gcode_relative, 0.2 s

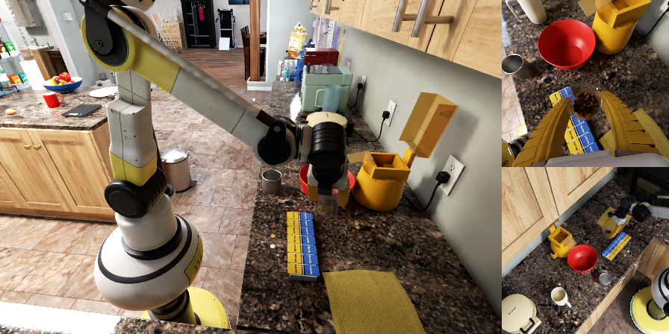R 554 64 162, 21 42 -88, 95 -28 10, 55. Camera 400 -487 627, -10 83 -55, 99 11 -1

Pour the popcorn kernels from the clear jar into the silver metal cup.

G91 G1 X-24.5 Y18.3 Z1.9 A-5.8 B-1.5 C5.8 S45.4
